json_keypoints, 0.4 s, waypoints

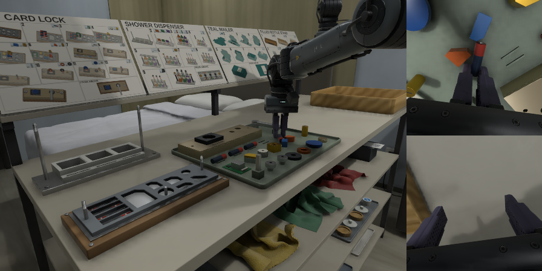R 428 -346 221, 0 0 -100, 0 100 0, 94. L 385 50 22, 1 0 -100, 76 65 0, 13. Base. Camera -42 778 271, 70 -65 -29, -69 -73 -3
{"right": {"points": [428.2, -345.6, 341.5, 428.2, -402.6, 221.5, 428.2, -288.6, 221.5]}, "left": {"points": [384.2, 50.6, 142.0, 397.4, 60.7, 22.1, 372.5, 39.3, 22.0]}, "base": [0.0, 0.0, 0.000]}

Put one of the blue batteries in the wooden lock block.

{"left": {"points": [383.4, 57.7, 191.5, 394.6, 65.7, 71.5, 374.1, 48.4, 71.4]}, "base": [-0.1, 0.0, 0.000]}
